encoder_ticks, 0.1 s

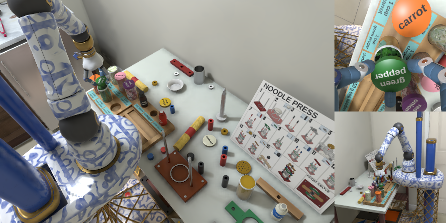R joints -69 23 -10 118 5 40 61, 257 347 161, 1 -1 -100, 100 -8 1, 50, tips 0 -32 146, 29 17 146, -28 16 146. Torso joints 564. Base. Camera 41 -524 878, 34 54 -77, 77 -63 -10
1264,2314,1940,3385,2102,2498,2746,50,0,-32,146,29,17,146,-28,16,146,564,0,0,2048

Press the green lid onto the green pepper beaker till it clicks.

1259,2324,1945,3386,2108,2485,2750,35,0,-13,139,5,2,134,-4,3,135,564,0,0,2048
